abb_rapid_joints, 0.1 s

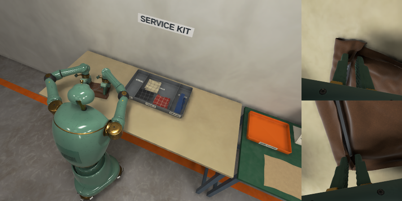R joints 109 -10 -80 54 154 -135 -160, 519 86 31, -35 1 -94, 93 13 -35, 14. L joints 117 53 -93 100 158 -126 11, 494 262 31, -33 -11 -94, 93 12 -35, 16. Torso joints 149. Base. Camera -350 -621 1287, 60 17 -78, 36 -93 7
T_ROB_R: MoveAbsJ [108.8,-10.2,-80.0,53.6,153.5,-134.8,-159.5], vmax, fine, tool0;
T_ROB_R: g_MoveTo 14.2;
T_ROB_L: MoveAbsJ [116.7,52.9,-93.1,99.6,158.5,-126.1,11.1], vmax, fine, tool0;
T_ROB_L: g_MoveTo 15.7;
Set_torso [148.6];
Set_base [0.0,0.0,0.0];

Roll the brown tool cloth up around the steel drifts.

T_ROB_R: MoveAbsJ [108.2,-9.2,-78.1,57.0,145.6,-131.4,-160.7], vmax, fine, tool0;
T_ROB_L: MoveAbsJ [115.6,54.0,-90.5,102.0,151.8,-123.1,10.1], vmax, fine, tool0;
